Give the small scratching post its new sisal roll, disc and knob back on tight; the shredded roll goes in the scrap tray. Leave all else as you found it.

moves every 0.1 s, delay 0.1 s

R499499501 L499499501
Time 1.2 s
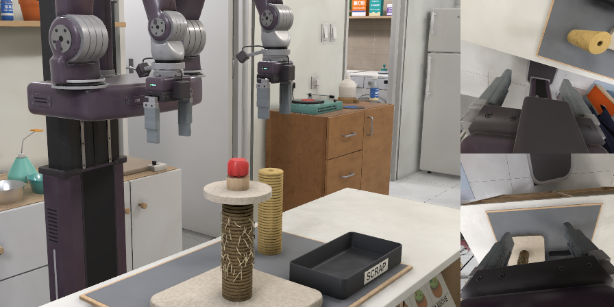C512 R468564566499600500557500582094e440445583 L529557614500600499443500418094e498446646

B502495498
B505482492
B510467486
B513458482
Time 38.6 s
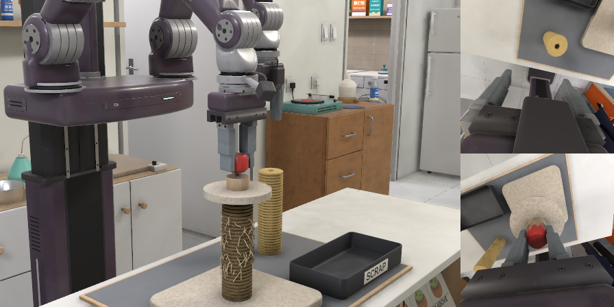C512 R503565504500600500424500435035e457469539 L521557589500600499438500421094e491446622

R470493509500508500500
R457496514500510500500
R448499517500513501500
R444503518501515501500
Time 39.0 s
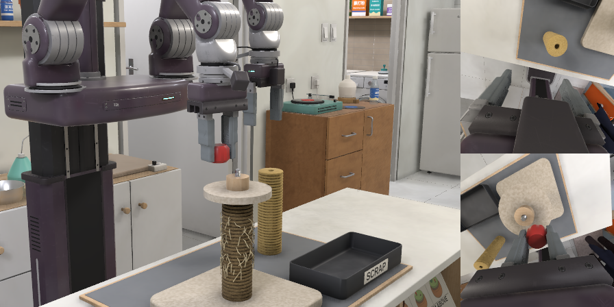C512 R492561507501600500417500444035e450461542 L521557589500600499438500421094e491446622

R445508517501516501500
R447517516500517501500
R451526515500517501500
R458536513500517501500
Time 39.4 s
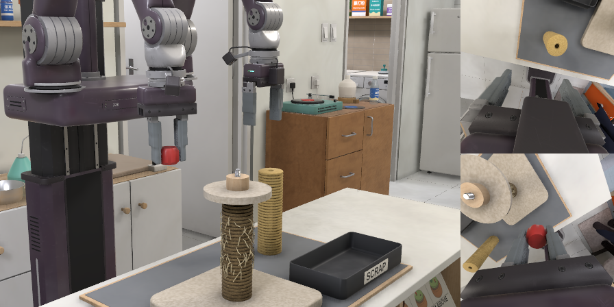C512 R467567515501600500406500467035e437454545 L521557589500600499438500421094e491446622

R466544511500517501500
R474550508500516500500
R481553506500514500500
R488555504499511500500
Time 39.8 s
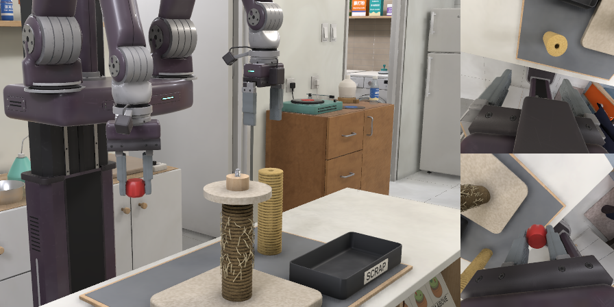C512 R455583519500600501401500487035e438461539 L521557589500600499438500421094e492446622

R493556503499510500500
R497557502499509500500
R499556501499508500500e509554489 Le500499500
R500551501499507499500e503551497 Le501499499
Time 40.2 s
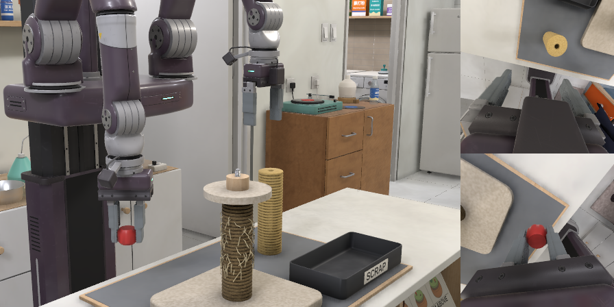C512 R452607520499600501400499503035e444481530 L521557589500600499438500421094e491446622

R499543501499506499500e499544501 Le501499499
R499529501499504499500e499530502 Le501499499
R500517501e499519502 Le501499499
R500511501e499513502 Le501499499
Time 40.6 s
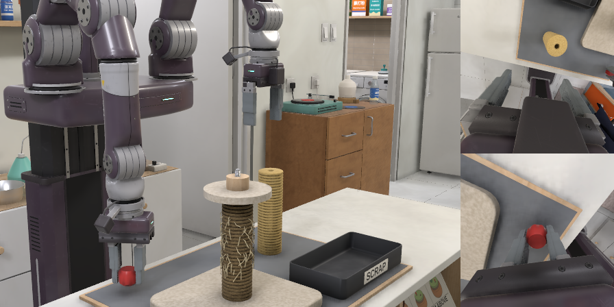C512 R452625520500600501401500511035e444499529 L521557589500600499438500421094e492446622

R500509501e499511502 Le501499499
R500505500
hold
hold
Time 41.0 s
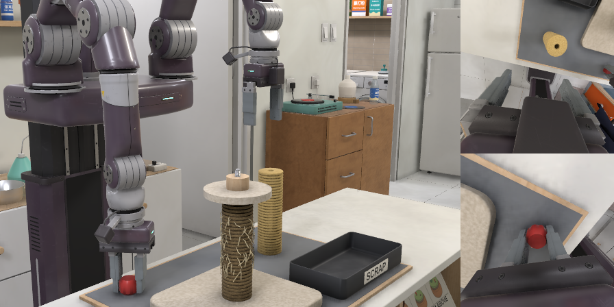C512 R452629520500600500401500511035e444503530 L521557589500600499438500421094e492445621

R500499501
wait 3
R499499500500500500523
hold
hold
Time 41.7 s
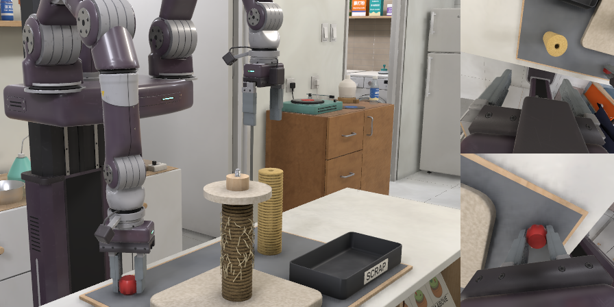C512 R452629520500600500401500511035e444503530 L521557589500600499438500421094e492445621

R500499501
hold
hold
hold
hold
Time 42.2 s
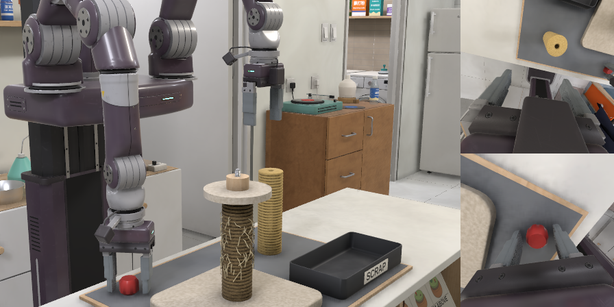C512 R452629520500600500401500511058e444503530 L521557589500600499438500421094e492445621

R499497501 L499500498499501499500
R500491501 L497503492496503497500
R500480501 L495506485493505494500
R500465501 L494508478490508491500
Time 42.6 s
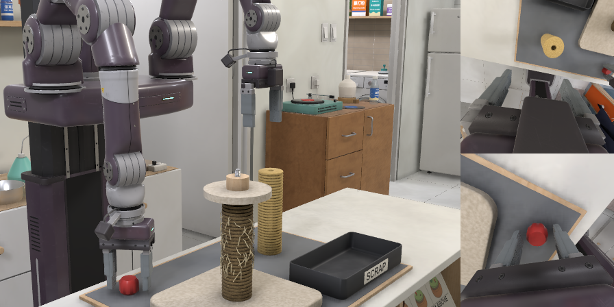C512 R452626520500600500401500511058e444501530 L520558586503600496436499423094e491445621

R499453501 L493509474487509490500
R500447500 L493510472486509490500
R501446500 L493511472486509489500
R503445500 L493512471485509489500
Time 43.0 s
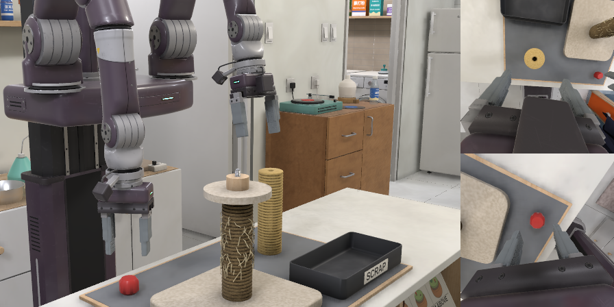C512 R452607520500600500401500511058e441485534 L517563575515596478427496432094e489447617

R504445500501499501500 L491511470485509490500
R507446499501498500500 L490511470484508490500
R512447498501497500500 L490512471484508490500
R517448496500496501500 L491512471484508490500
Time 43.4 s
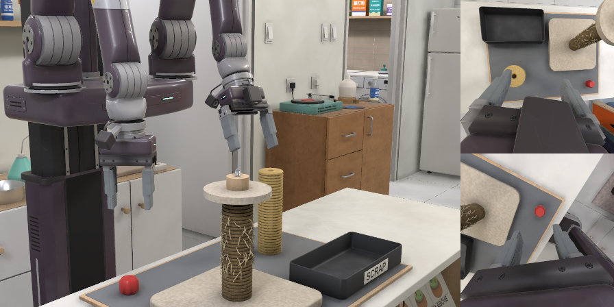C512 R454585519501600500400501510058e435466542 L514568563525587457419494442094e488453611

R523451494500495501500 L492512471484508491496
R531457492501494500500 L492512472483507491500
R539465490501493500500 L491513472483507491500
R545476487501493500500 L491513472483507491500
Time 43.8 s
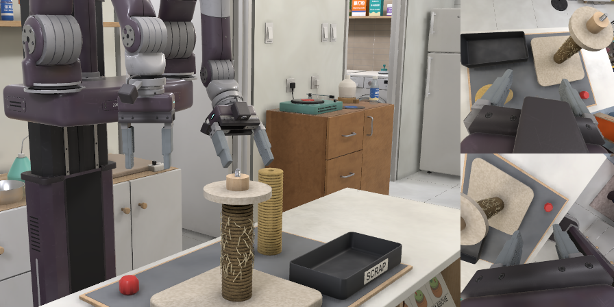C512 R465566516500600499400500502058e433456549 L511574550529571436412494452090e488463602

R549486486501493500500 L491514472483506491500
R552495485500494500500 L491514473483506491500
R552500486500494499500 L491514474483506491500
R550502487500494499500 L490514474482506492500
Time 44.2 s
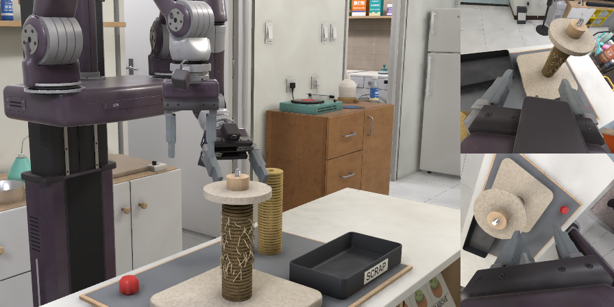C512 R485561509499600500400499493058e443459546 L507580538531551419408495462090e487480592

R544502488500495499500 L490514474482505492500
R532502491e521518490 L490515475482505492500
R520501495e514509494 L490515476482504492500
R509500499499499499500e508502497 L490516477482504492500
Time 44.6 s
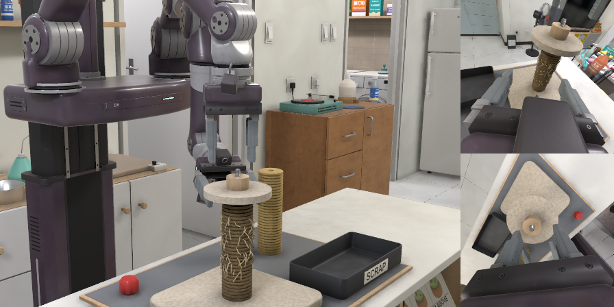C512 R501562504499600501401499488058e454469541 L503586527529526408405497470090e485500586

Re503500498 L490515479483504493500
L492511484486503494500
L495508490491502496500
L498503495495501498500
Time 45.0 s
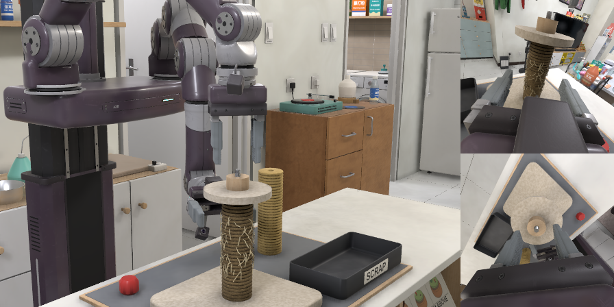C512 R503562503500600500401500487058e456469540 L500592519526503403403500474090e482521584

hold
hold
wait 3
L499498502
R500499502
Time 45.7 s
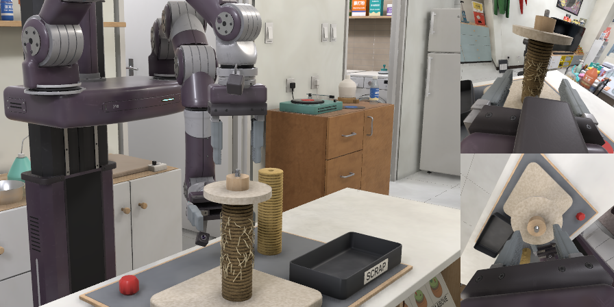C512 R503562503500600500401500487058e456469540 L500593518525500403403500475090e482525584

hold
L500499501
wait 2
R500503501 L501498496
R500510501 L504497490
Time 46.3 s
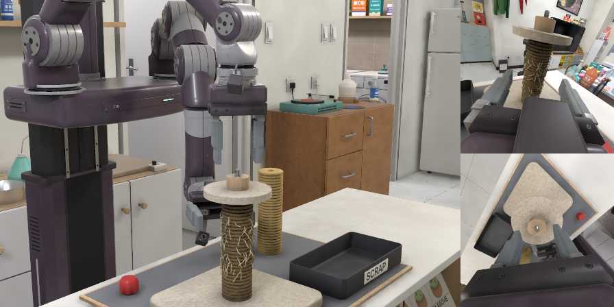C512 R503562504500600500401500487058e456469540 L499593518525500403403500475090e482525584

R500517501 L507496480
R500520501 L510495471500499500486
R500519502 L510495470
R499514502 L508496474
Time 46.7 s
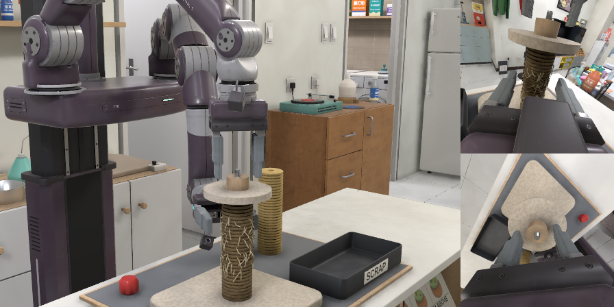C512 R503570504500600500401500487058e458472539 L503591508526499403403500474076e483526583

R499508502 L506497480
L504499485
L502499492
L501499498
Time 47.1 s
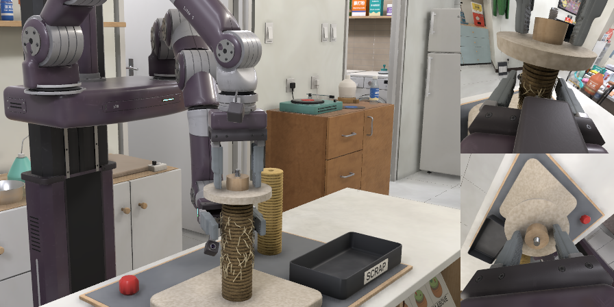C512 R503573504500600500401500487058e459475538 L505591499526499403403500474076e483528582

hold
R500499501500500500460 L500499502500500500460
R500499501500500500460 L500499502500500500460
R499499501500500500460 L500499501500500500460
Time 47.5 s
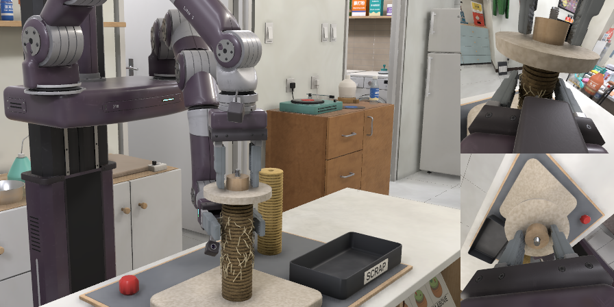C512 R503573504500600500401500487039e459475538 L505591499526500403403500474057e483528582

R499499502500500500490 L500499501500500500490
R499499502500500500490 L500499501500500500490
R499499502500500500490 L500499501500500500490
R499499501500500500490
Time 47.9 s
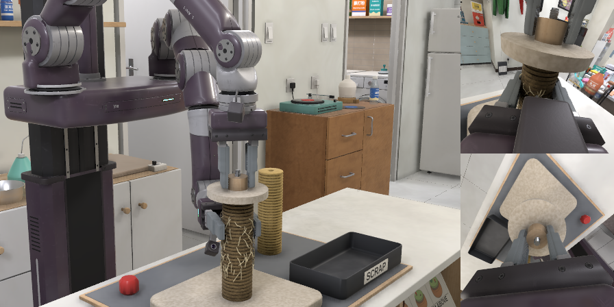C512 R503573504500600500401500487035e459475538 L505591499526500403403500474055e483528582

R499499501500500500490
hold
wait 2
R499492501
R499484501500500500490
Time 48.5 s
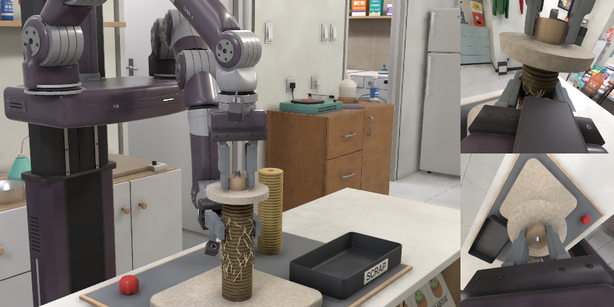C512 R503573504500600500401500487035e458475538 L505591499526500403403500474055e483528582

R500475501500500500490
R499471502500500500490
R497473501500501500490
R493478500
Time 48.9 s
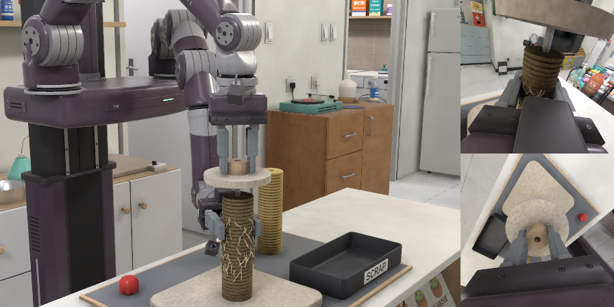C512 R503565504500600500401500487038e456470540 L505591499526500403403500474055e483528582

R479486497500504500500
R466492494500507500500
R455496492500509500500
R449497491500510501500
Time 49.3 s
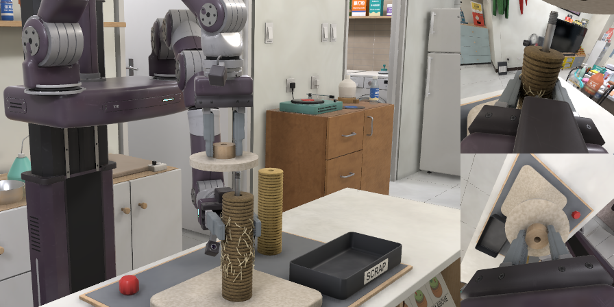C512 R495559502501600500400501492039e450463540 L505591499526500403403500474055e483528582

R447497491500511501500
R448497491500512501500
R449498492500512501500
R452498493500512501500
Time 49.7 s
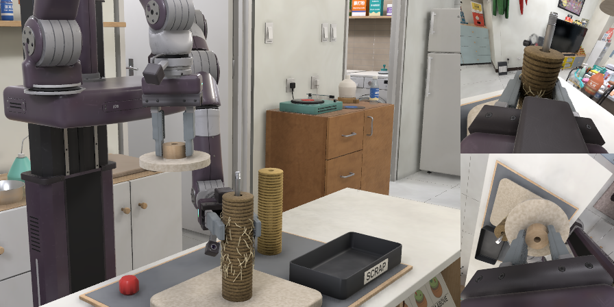C512 R474558498501600500400501508039e438457540 L505591499526500403403500474055e483528582

R464498494500510501500
R477498497500506501500
R489499499
R496499501499501501500
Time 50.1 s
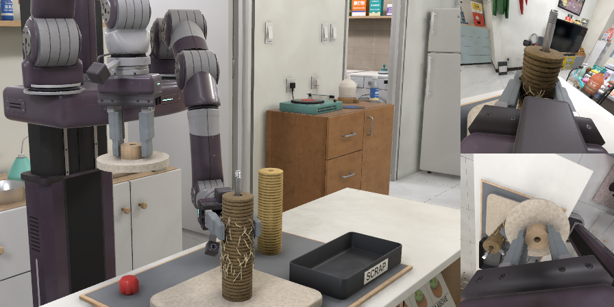C512 R458557495501600501402501522039e430454539 L505591499526500403403500474055e483528582

hold
hold
L500491502
L500482502
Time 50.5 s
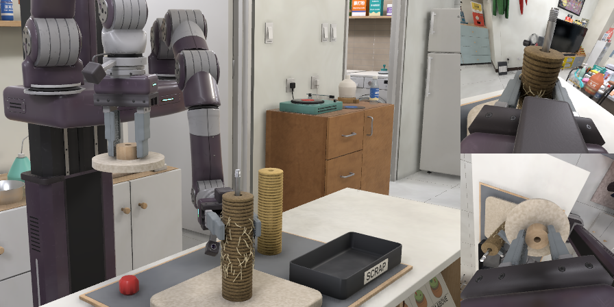C512 R457558495500600500403500523039e430454540 L505591499526500403403500474055e483528582

L500467501
L500455501
L500446501
L500444501
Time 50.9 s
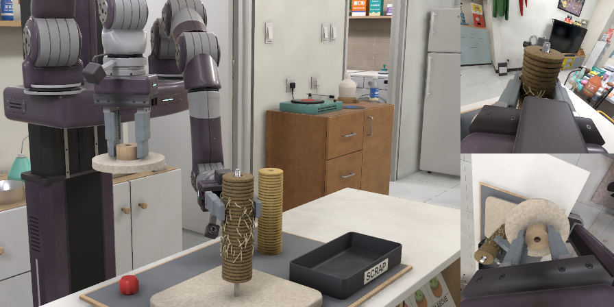C512 R457558495500600500403500523039e430454540 L505579499526501403403500474055e483516581

L500444500
L500443500
L500444500
L500444500
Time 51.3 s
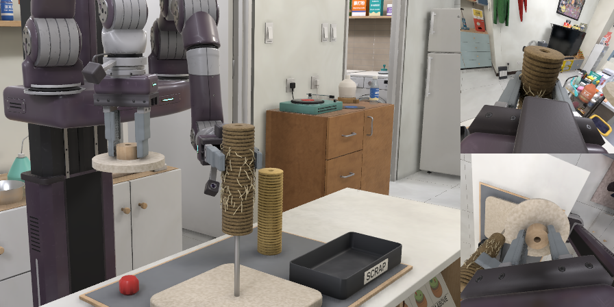C512 R457558495500600500403500523039e430454540 L505557499526501403403500474055e483495584

L500445500
L500448501
L500460501
L500473501
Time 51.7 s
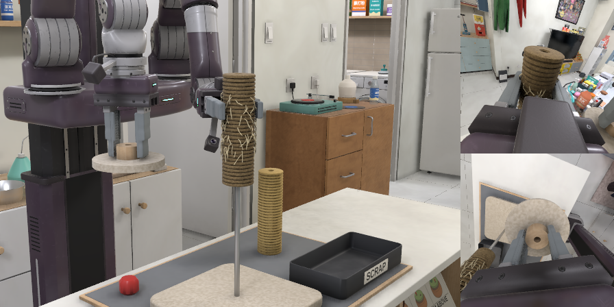C512 R457558495500600500403500523039e430454540 L505535499526500403403500474055e481477590

L500486501
hold
hold
hold
